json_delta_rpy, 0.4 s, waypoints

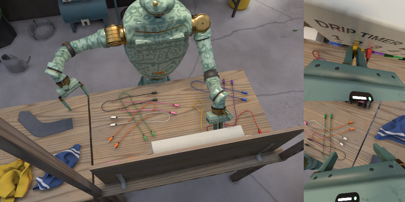R 341 -491 263, 42 30 -86, 58 -82 0, 110. L 637 207 214, 58 -1 -82, 1 -100 2, 13. Base. Camera 1002 -200 1320, -49 8 -87, 19 98 -1

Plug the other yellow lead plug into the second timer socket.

{"right": {"position": {"x": -0.1, "y": 0.0, "z": 0.0}}, "left": {"position": {"x": -1.4, "y": -1.0, "z": -0.5}, "rotation": {"roll": 0.5, "pitch": 0.2, "yaw": 0.0}, "grip": 0.31}, "base": {"forward": -0.3, "left": 0.0, "turn_left": 0.0}}
